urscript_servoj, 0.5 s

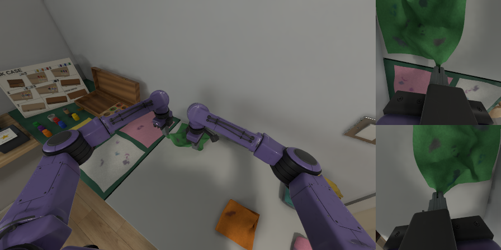R joints 75 12 102 77 -67 -118 37, 527 10 902, 1 0 -100, 91 -40 1, 2. L joints 81 32 97 74 -63 -109 -37, 600 173 903, 1 0 -100, -91 40 -1, 2. Torso joints 737. Base. Head 6 46. Camera 130 8 1455, 69 7 -72, 10 -100 0
servoj([1.3146, 0.2011, 1.7868, 1.3517, -1.1680, -2.0526, 0.6443]) # right
rq_move(248) # right
servoj([1.4099, 0.5540, 1.6998, 1.2902, -1.1038, -1.9057, -0.6469]) # left
rq_move(249) # left
set_torso([0.737])
set_base([0.000, 0.000, 0.0000])
set_head([0.0997, 0.7988])

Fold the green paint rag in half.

servoj([1.4924, 0.2821, 1.7607, 1.6142, -0.8832, -2.1651, 0.9489]) # right
rq_move(255) # right
servoj([1.5579, 0.7212, 1.6976, 1.5750, -0.8719, -2.0897, -0.4516]) # left
rq_move(255) # left
set_torso([0.738])
set_base([0.000, 0.000, 0.0001])
